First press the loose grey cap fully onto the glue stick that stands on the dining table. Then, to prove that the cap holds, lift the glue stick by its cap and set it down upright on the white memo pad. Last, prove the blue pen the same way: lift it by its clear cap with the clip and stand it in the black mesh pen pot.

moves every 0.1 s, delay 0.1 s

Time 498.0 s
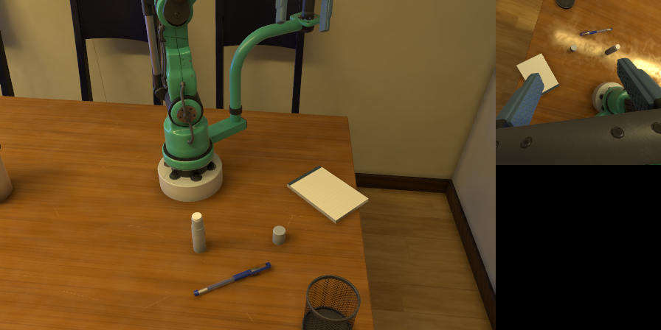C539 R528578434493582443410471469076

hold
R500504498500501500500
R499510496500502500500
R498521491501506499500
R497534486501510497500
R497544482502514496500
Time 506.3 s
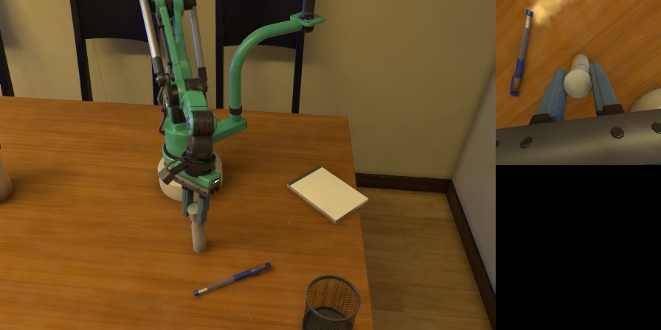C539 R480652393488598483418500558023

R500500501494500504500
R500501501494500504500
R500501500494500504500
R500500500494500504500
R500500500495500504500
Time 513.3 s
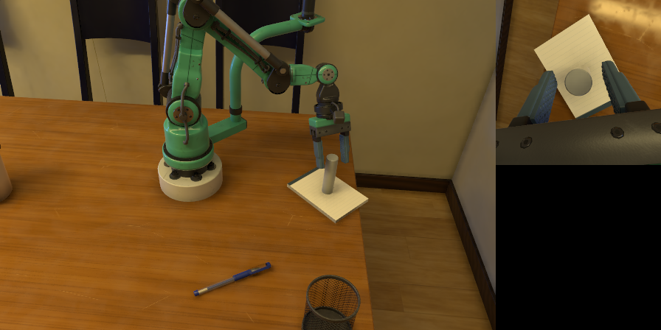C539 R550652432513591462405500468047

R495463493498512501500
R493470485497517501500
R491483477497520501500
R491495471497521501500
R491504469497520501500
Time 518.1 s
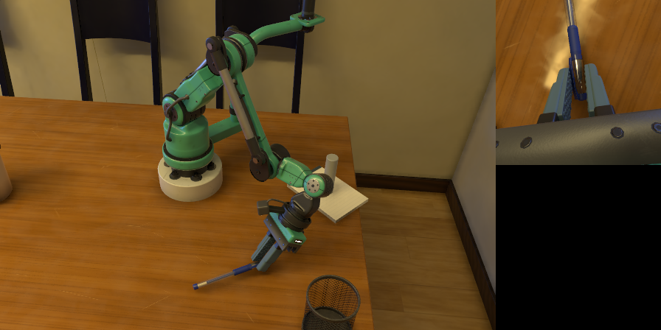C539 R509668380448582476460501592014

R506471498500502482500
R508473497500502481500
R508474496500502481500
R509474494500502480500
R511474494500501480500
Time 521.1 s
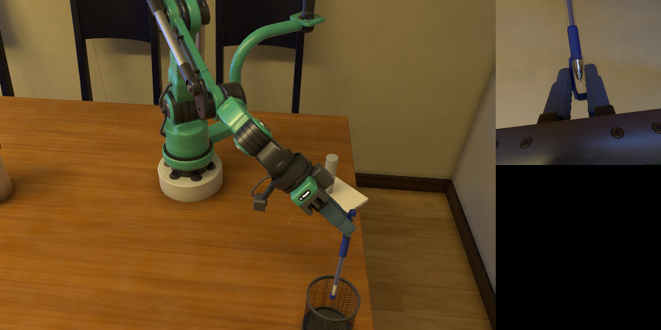C539 R541623359572565476504531595014

R499545500
R499538501
R500528501
R500519500
R500512500
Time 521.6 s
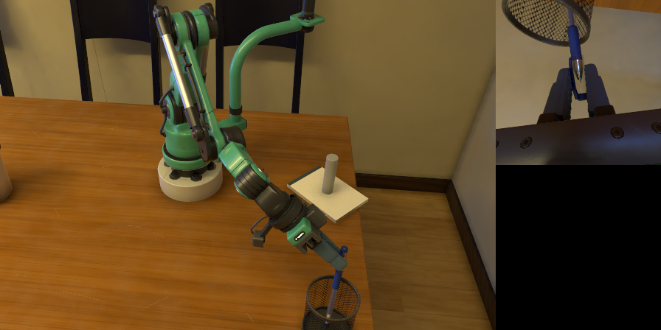C539 R541642359572565476504531595014

hold
R500501500
hold
hold
R500500500500500500526
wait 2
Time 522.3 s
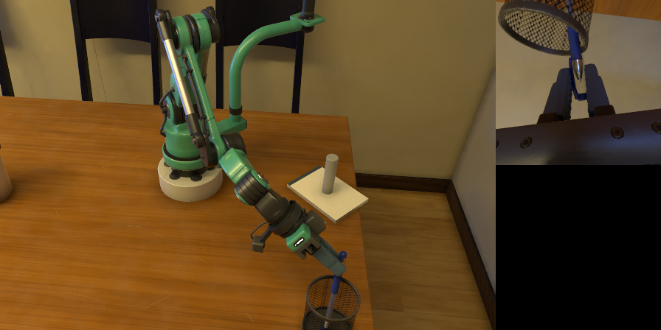C539 R540644359572565476504531595014

hold
hold
hold
R498497501
R495492502
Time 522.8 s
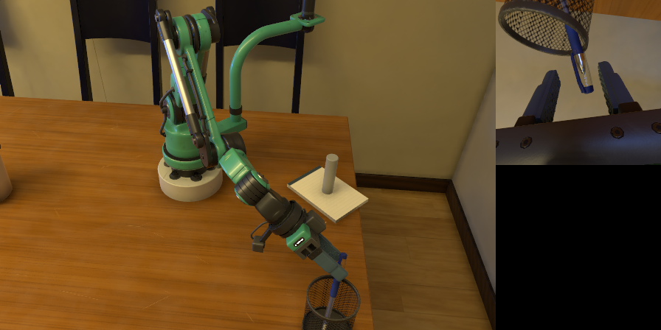C539 R540644359572565476504531595040

R489483503500500500536
R482471505
R478461507
R478459507
R482465506
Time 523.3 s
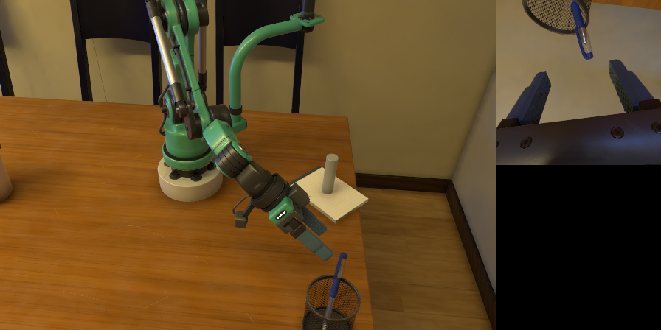C539 R533631362572565476504531595072

R487474504
R493486502
R497495501
hold
R500500500
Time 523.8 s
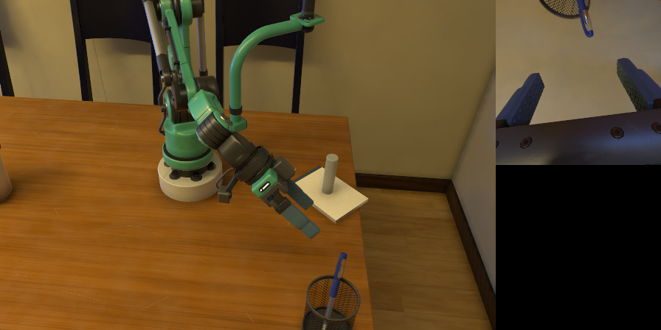C539 R528621363572565476504531595076

hold
hold
hold
hold
hold
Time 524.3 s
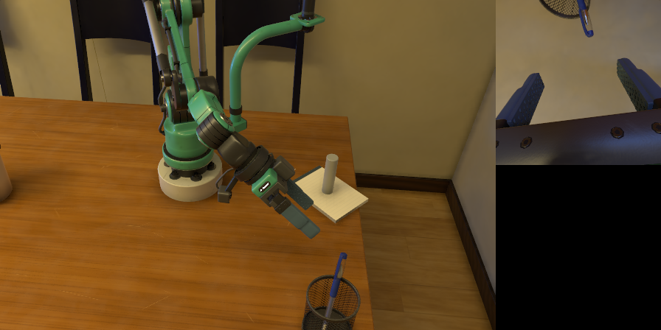C539 R528621363572565476504531595076

hold
hold
hold
hold
hold
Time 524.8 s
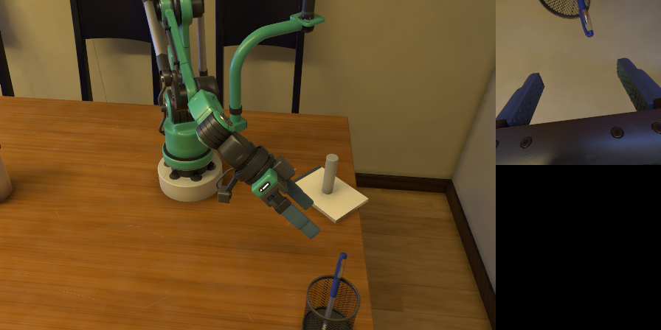C539 R528621363572565476504531595076

done
